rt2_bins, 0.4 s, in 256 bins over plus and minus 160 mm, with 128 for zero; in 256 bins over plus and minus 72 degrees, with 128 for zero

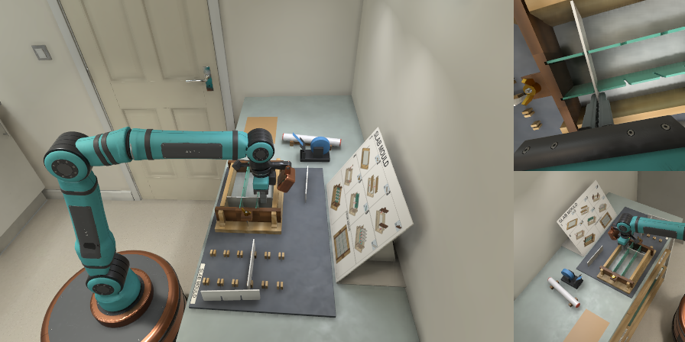R 714 -79 75, 0 0 -100, 29 96 0, 2. Camera 593 -861 845, 10 77 -63, 98 -19 -7

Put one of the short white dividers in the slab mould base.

0 128 128 127 128 127 128 216
